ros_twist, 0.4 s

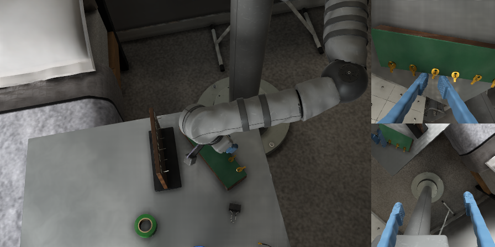R 327 -94 361, 0 0 -100, 17 -99 0, 124. L 515 181 37, -32 14 -94, -42 -91 0, 21. Camera 889 370 992, -34 -31 -89, -52 85 -10

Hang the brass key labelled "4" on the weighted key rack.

right_twist: {linear: {x: 0.000, y: 0.000, z: 0.000}, angular: {x: 0.00, y: 0.00, z: 0.00}}
right_gripper: {position: 0.124}
left_twist: {linear: {x: 0.000, y: 0.000, z: 0.000}, angular: {x: 0.00, y: 0.00, z: 0.00}}
left_gripper: {position: 0.000}
